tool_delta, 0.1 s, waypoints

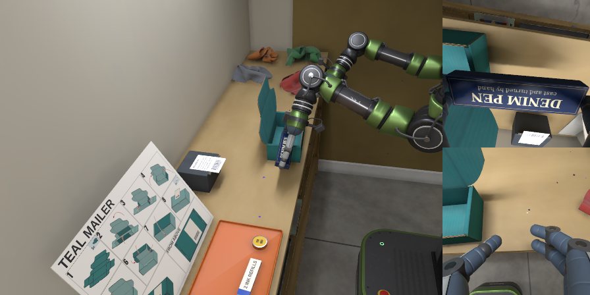R 300 708 1323, -61 77 19, 27 -3 96, 39, tips 0 -29 145, 12 27 146, -12 28 147. L 135 710 969, -30 95 10, -26 2 -97, 126, tips 0 91 135, 12 -88 137, -12 -88 137. Base. Camera 1674, -6 58 82, 100 10 0

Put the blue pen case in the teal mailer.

R500499500500501500499t500499499i500500500m500500499 L489365518501500500499t500478510i500519508m500518508 B500500500
